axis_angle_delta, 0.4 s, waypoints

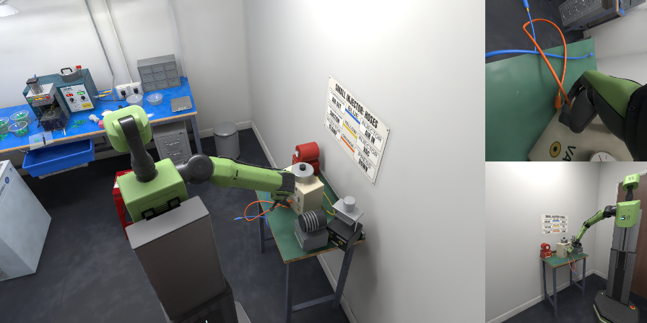R 165 -630 840, -24 -55 -80, 96 -2 -27, 0, tips 19 36 104, 20 51 104, 7 45 63, -10 43 56. Base. Camera -751 49 2131, 69 -33 -65, -49 -87 -7

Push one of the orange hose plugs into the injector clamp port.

position: -0.9 -1.0 0.3; rotation: -0.05 1.00 0.01 0.7; thumb: 0.1 2.2 -1.3; index: 0.4 -1.8 -1.2; middle: 0.0 0.0 0.0; ring: 0.0 0.0 0.0
base: 0.0 0.0 0.0
